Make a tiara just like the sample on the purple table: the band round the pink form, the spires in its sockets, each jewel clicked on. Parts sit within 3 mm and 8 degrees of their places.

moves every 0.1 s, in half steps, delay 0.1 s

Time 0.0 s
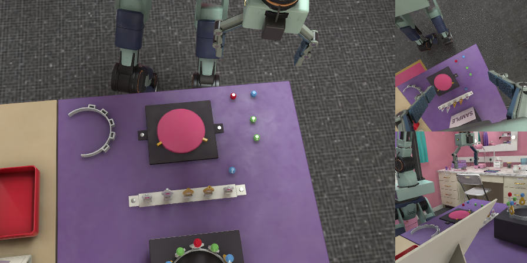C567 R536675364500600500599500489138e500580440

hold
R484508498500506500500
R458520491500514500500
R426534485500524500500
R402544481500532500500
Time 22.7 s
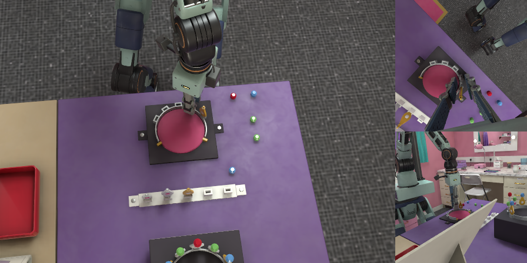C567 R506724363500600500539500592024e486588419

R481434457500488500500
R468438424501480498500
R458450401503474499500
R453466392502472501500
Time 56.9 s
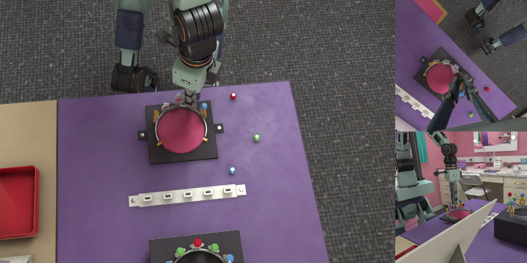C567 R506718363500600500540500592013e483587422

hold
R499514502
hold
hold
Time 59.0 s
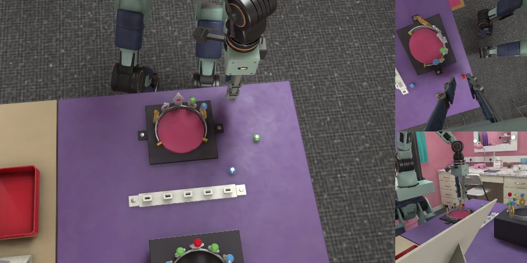C567 R529717371500600500493500600033e490587421

R506522502
hold
R498500499
hold
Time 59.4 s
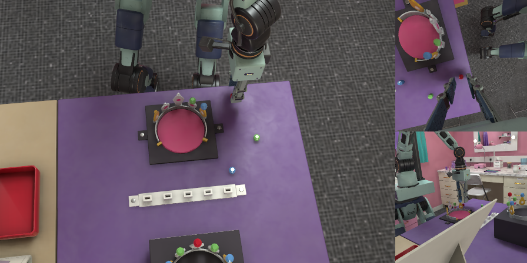C567 R531723372499600500488500599033e491589417

hold
hold
R502506501
R502514501
R500522500
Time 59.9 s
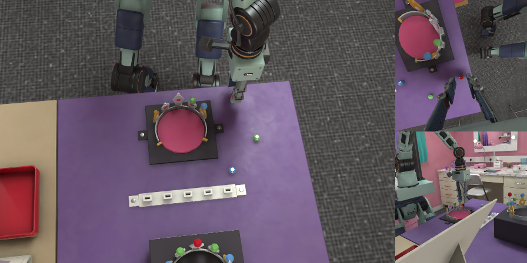C567 R531724372500600500489500599033e492590416

R500526500
R502522501
R500514500
hold
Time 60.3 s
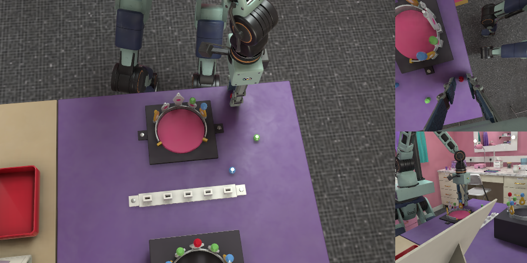C567 R531729372500600500489500599033e492592413

hold
R500500500501500498467
hold
hold
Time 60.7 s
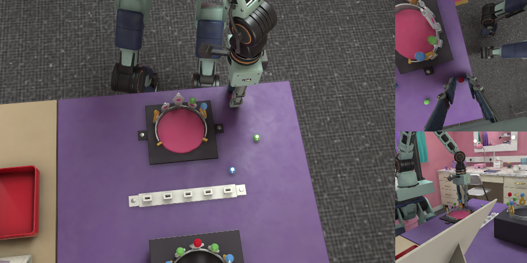C567 R531729372500600500489500599033e492592413

hold
hold
hold
hold
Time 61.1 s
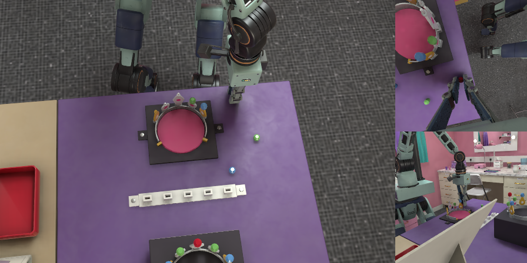C567 R531730372500600501489500599014e492592412

hold
R498472499
R490442498
R464418492
R439414486500500500500
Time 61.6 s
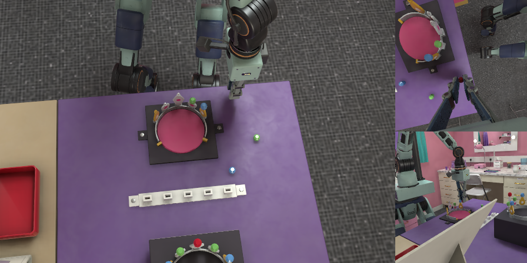C567 R528719371500600500489500599014e489587421

R415424480
R398442475
R396466475
R407488479
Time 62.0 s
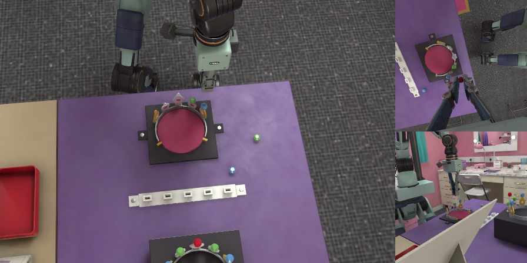C567 R510706367501600500489500599014e483583431

R433508483
R461518490
R484514496
hold
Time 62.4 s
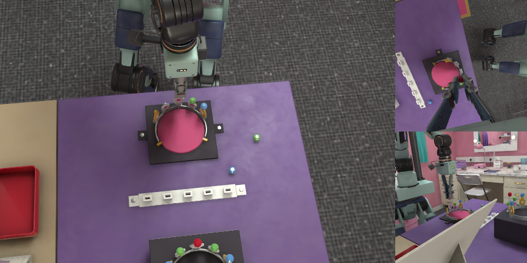C567 R498708364501600500489500599014e479583430

R500500500499500502500
hold
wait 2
R500502500
R500504500
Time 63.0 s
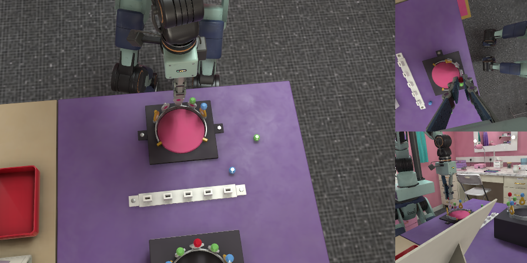C567 R498708364500600500489500599014e479583430

R500508500
R500510500
R500510500
R500508500
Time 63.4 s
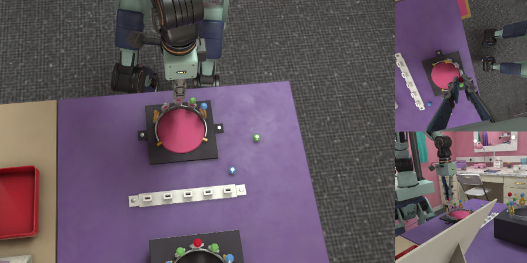C567 R498709364500600500489500599014e479584429

R500508500
R500508500
R500508500
R500510500
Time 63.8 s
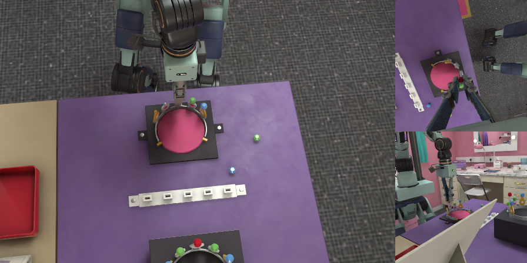C567 R498711364500600500489500599014e478584428

R499514502
R499518502
hold
hold
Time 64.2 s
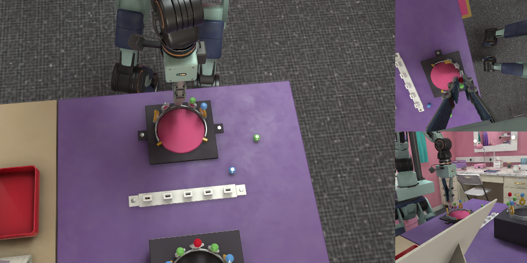C567 R498712364500600499489501599014e478585428

hold
R499508502
R499504502500500500518
hold
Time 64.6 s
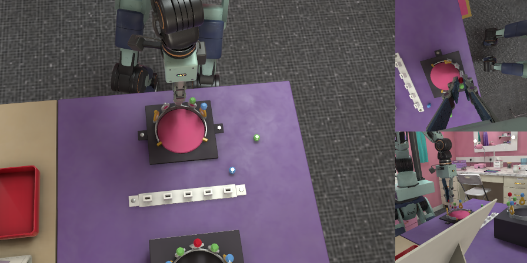C567 R498712364500600500489500599014e478585428

hold
hold
hold
hold
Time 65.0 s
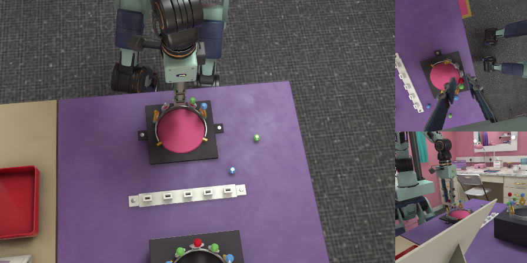C567 R498712364500600499489501599032e478585428

R507474499500498500500
R521450491500492500500
R557454476500482500500
R591480462502470501500
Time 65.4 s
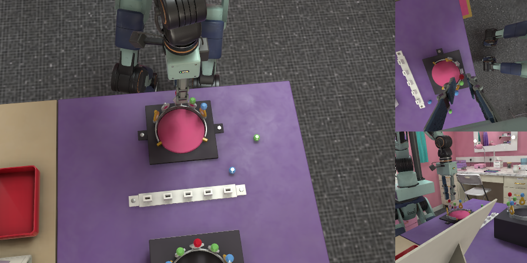C567 R501705363500600499484501599032e480584430

R608506453502466501500
R611524455501464498500
R611540457499464497500
R602550457498468499500
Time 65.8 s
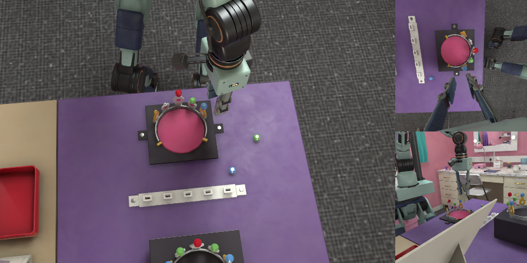C567 R521707354500600501463499593032e483589417

R591554462498472499500
R573556469498476499500
R547550480499484497500
R523540490499492497500
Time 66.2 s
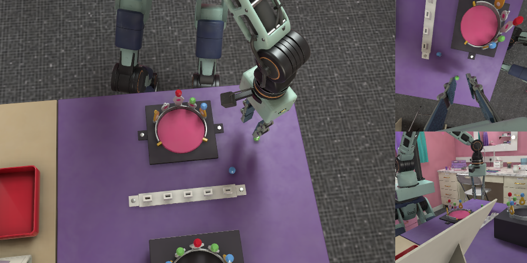C567 R541718346499600501443499582032e492602401

R507520494
R503508499
R500500500498500499500
hold
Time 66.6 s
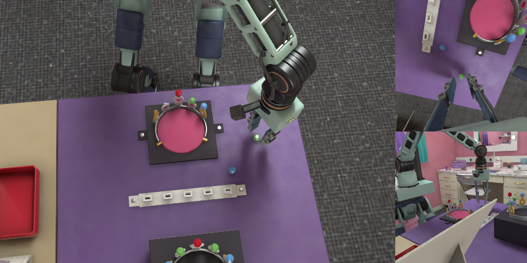C567 R544724345500600501440500580032e494605397

hold
hold
R500508500
R500516500
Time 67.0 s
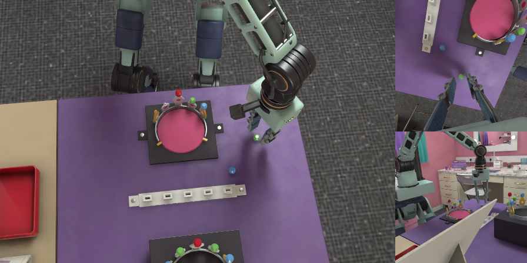C567 R544723345500600500440500580032e493605398

R500522500
R500524500
R500520500
R500514500
